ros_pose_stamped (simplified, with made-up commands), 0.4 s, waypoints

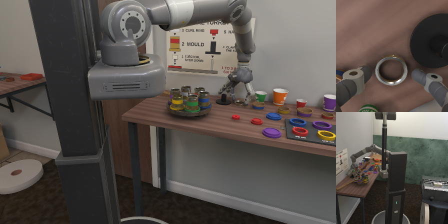R 610 455 31, 1 0 -100, -42 91 0, 63, tips 0 -44 176, 30 125 157, 0 42 178, -30 124 157. Base. Camera 115 -693 458, 8 92 -39, 100 -9 -1
pose: {position: {x: 0.6101, y: 0.4551, z: 0.0310}, orientation: {x: -0.217, y: 0.976, z: -0.002, w: 0.003}}
gripper: {position: 0.0635}
thumb: {thumb_x: 0.0000, thumb_y: -0.0444, thumb_z: 0.1755}
index: {index_x: 0.0303, index_y: 0.1247, index_z: 0.1567}
middle: {middle_x: 0.0000, middle_y: 0.0423, middle_z: 0.1779}
ring: {ring_x: -0.0303, ring_y: 0.1239, ring_z: 0.1575}
base: {forward: 0.0000, left: 0.0000, turn_left: 0.000}

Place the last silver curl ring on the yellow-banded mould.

pose: {position: {x: 0.6099, y: 0.4552, z: 0.0221}, orientation: {x: -0.217, y: 0.976, z: -0.002, w: 0.004}}
gripper: {position: 0.0384}
thumb: {thumb_x: 0.0000, thumb_y: -0.0367, thumb_z: 0.1756}
index: {index_x: 0.0303, index_y: 0.1242, index_z: 0.1572}
middle: {middle_x: 0.0000, middle_y: 0.0345, middle_z: 0.1779}
ring: {ring_x: -0.0303, ring_y: 0.1242, ring_z: 0.1572}
